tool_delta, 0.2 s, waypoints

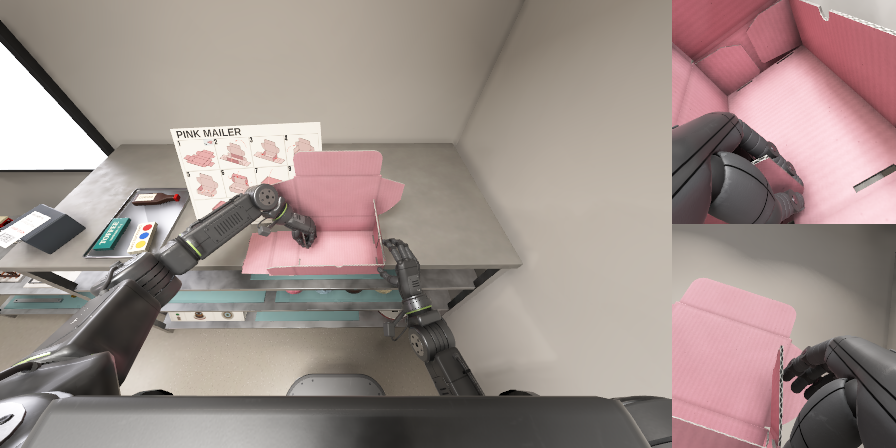R 120 495 285, -44 40 81, 12 -86 49, 68, tips 13 -1 104, 18 80 105, 3 79 105, -10 79 102, -24 80 90. L -91 578 376, 1 99 -15, -100 -1 -9, 0, tips 12 -32 103, 18 -42 104, 2 -40 103, -10 -38 101, -23 -44 91. Base. Head 0 52. Camera 1452, 0 78 62, 100 0 0

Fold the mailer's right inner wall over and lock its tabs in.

R500500500500500500498t500501500i500497501m500500500r500500500l500500500 L501500511500502500500t505467480i498518490m502506497r500501499l500500500 B500500500
